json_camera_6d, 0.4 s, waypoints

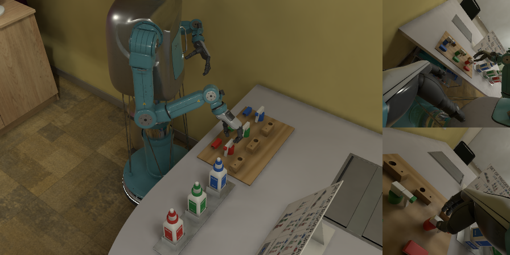R 174 39 1661, 1 72 69, 81 41 -43, 27, tips 15 26 124, 21 68 126, 4 68 125. L 26 -308 1914, -46 76 -47, -78 -60 -20, 96, tips 15 12 123, 21 -106 124, 4 -106 125. Base. Camera 1281, -1 -72 -69
{"right": {"position": [0.174, 0.039, 1.661], "rotation": [0.593, -0.560, 0.579, 0.805, 0.405, -0.432], "gripper": 0.027, "thumb": [0.015, 0.026, 0.124], "index": [0.021, 0.068, 0.126], "middle": [0.004, 0.068, 0.125]}, "left": {"position": [0.026, -0.308, 1.914], "rotation": [0.431, -0.268, -0.862, -0.776, -0.598, -0.201], "gripper": 0.096, "thumb": [0.015, 0.012, 0.123], "index": [0.021, -0.106, 0.124], "middle": [0.004, -0.106, 0.125]}, "base": [0.000, 0.000, 0.000]}

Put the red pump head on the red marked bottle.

{"right": {"position": [0.173, 0.063, 1.685], "rotation": [0.593, -0.560, 0.579, 0.805, 0.405, -0.432], "gripper": 0.027, "thumb": [0.015, 0.025, 0.125], "index": [0.021, 0.068, 0.126], "middle": [0.004, 0.068, 0.125]}, "left": {"position": [0.026, -0.308, 1.914], "rotation": [0.431, -0.268, -0.862, -0.776, -0.598, -0.201], "gripper": 0.096, "thumb": [0.015, 0.012, 0.123], "index": [0.021, -0.106, 0.124], "middle": [0.004, -0.106, 0.125]}, "base": [0.000, 0.000, 0.000]}
